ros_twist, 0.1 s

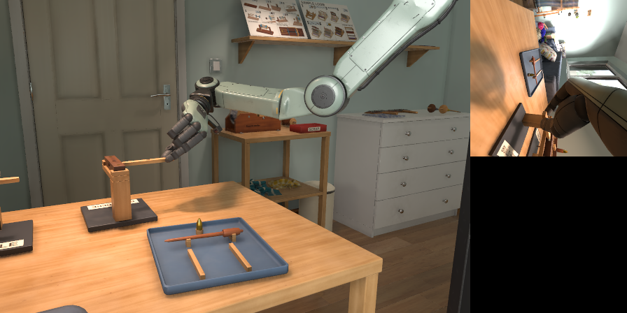R 707 -128 935, 69 33 -64, -34 93 12, 1, tips 20 43 148, 22 72 149, 9 54 76, -14 51 67. Base. Camera 641 797 1124, -10 -97 -20, -99 10 0

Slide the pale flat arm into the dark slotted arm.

twist: {linear: {x: 0.023, y: 0.012, z: -0.001}, angular: {x: 0.00, y: 0.00, z: 0.00}}
gripper: {position: 0.000}
thumb: {thumb_x: 0.000, thumb_y: 0.000, thumb_z: 0.000}
index: {index_x: 0.000, index_y: 0.000, index_z: 0.000}
middle: {middle_x: 0.000, middle_y: 0.000, middle_z: 0.000}
ring: {ring_x: 0.000, ring_y: 0.000, ring_z: 0.000}
cmd_vel: {linear: {x: 0.000, y: 0.000}, angular: {z: 0.00}}
